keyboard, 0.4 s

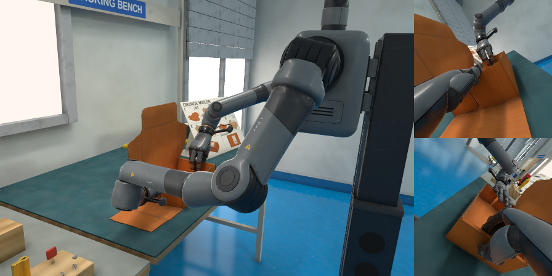R -11 422 1195, -3 100 -7, -47 -8 -88, 13, tips 16 43 121, 26 71 124, 6 72 124, -14 42 57. L -129 468 960, 24 84 49, -8 52 -85, 27, tips 57 -103 74, 33 -140 100, 6 -153 101, -22 -145 97. Base. Camera 1299, 1 24 97, 100 -4 0

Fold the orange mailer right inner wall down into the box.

R> r1 w1 k11 j6 x13 L> thumb 2 1 0 index -1 0 1
